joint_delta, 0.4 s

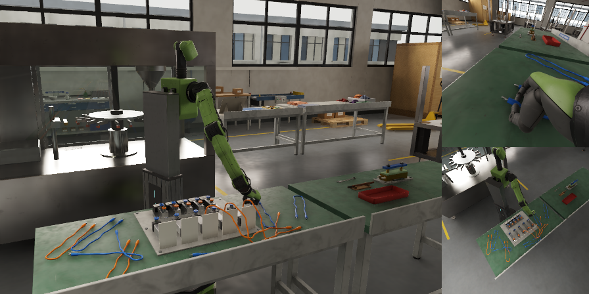R joints -50 48 54 39 84, 90 -526 852, 17 38 -91, 90 -44 -2, 0, tips 18 38 105, 19 57 107, 7 43 68, -10 40 60. Torso joints 895. Base. Camera -1325 -1681 1629, 69 68 -24, 70 -71 1

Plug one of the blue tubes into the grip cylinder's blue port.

R429577536572574501t501512493i503486492m500500495r500501496 B500500500
